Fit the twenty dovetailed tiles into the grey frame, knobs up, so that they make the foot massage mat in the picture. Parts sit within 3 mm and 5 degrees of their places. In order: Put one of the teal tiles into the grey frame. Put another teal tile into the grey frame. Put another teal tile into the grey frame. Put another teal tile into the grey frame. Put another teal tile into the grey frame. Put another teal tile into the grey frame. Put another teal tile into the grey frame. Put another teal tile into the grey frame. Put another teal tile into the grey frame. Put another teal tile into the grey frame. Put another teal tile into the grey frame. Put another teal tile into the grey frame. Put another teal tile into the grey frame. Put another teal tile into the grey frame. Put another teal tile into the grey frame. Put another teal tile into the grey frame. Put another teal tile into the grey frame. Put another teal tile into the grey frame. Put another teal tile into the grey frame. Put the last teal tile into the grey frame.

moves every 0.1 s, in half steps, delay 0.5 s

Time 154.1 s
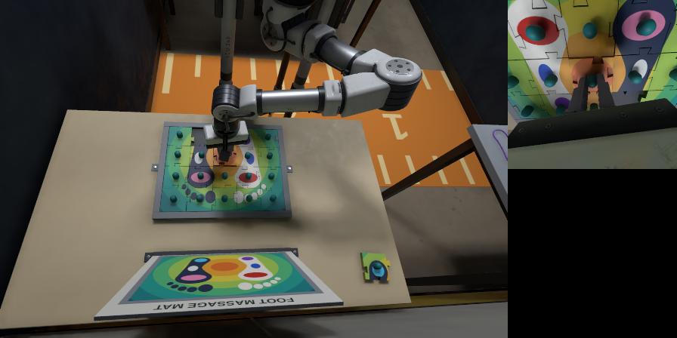C563 R496672344500600500403500477017e585595351

hold
hold
hold
hold
R500494500500500500510
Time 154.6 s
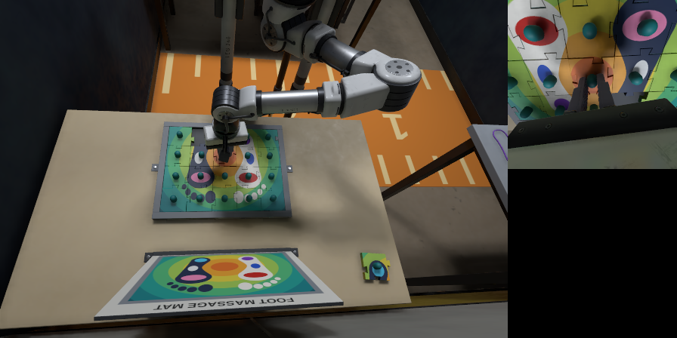C563 R496674344500600500403500477017e585596351

R504474496500502500500
R516452487500504500500
R549446464500512500500
R582454441500520500500
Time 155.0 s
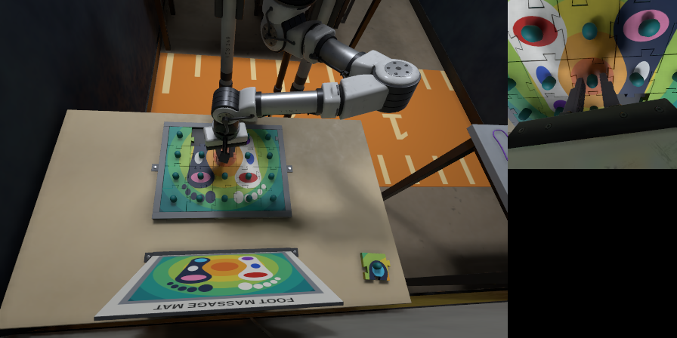C563 R496674344500600500403500477026e585596351

R606474422500524500500
R615490417500526500500
R618500414500528500500
R620500413500530500500
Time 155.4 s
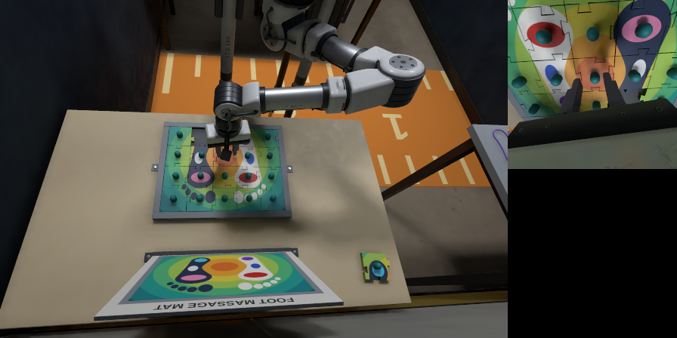C563 R500666341500600500402500481036e589593355

R620500413500530500500
R620500413499528498500
R618502414497528499500
R618502414497528499500
